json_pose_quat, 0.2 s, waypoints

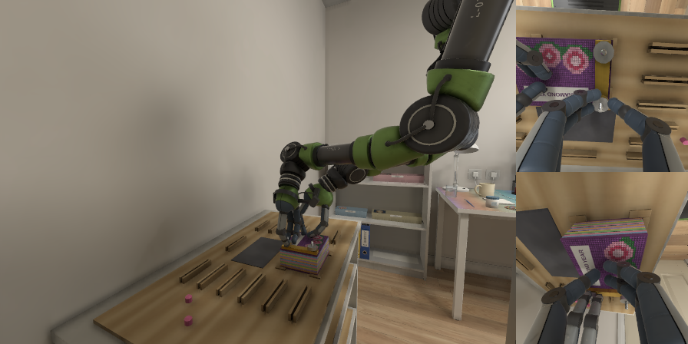R 450 45 87, 18 39 -90, -98 4 -18, 4, tips 0 -11 145, 12 11 146, -12 10 146. L 478 134 91, -1 -1 -100, 4 100 -1, 13, tips 0 17 143, 12 -10 145, -12 -17 146. Base. Camera 242 731 357, 48 -87 -11, -88 -48 -3
{"right": {"position": [0.450, 0.045, 0.087], "rotation": [0.209, -0.690, 0.689, 0.075], "gripper": 0.004, "thumb": [0.000, -0.011, 0.145], "index": [0.012, 0.011, 0.146], "middle": [-0.012, 0.010, 0.146]}, "left": {"position": [0.478, 0.134, 0.091], "rotation": [0.004, -0.021, -1.000, 0.005], "gripper": 0.013, "thumb": [0.000, 0.017, 0.143], "index": [0.012, -0.010, 0.145], "middle": [-0.012, -0.017, 0.146]}, "base": [0.000, 0.000, 0.000]}

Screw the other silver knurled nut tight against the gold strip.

{"right": {"position": [0.448, 0.043, 0.079], "rotation": [0.206, -0.689, 0.690, 0.074], "gripper": 0.013, "thumb": [0.000, -0.011, 0.146], "index": [0.012, 0.027, 0.152], "middle": [-0.012, 0.010, 0.147]}, "left": {"position": [0.479, 0.136, 0.091], "rotation": [0.003, -0.338, -0.941, 0.003], "gripper": 0.000, "thumb": [0.000, 0.011, 0.141], "index": [0.012, -0.006, 0.143], "middle": [-0.012, -0.010, 0.144]}}
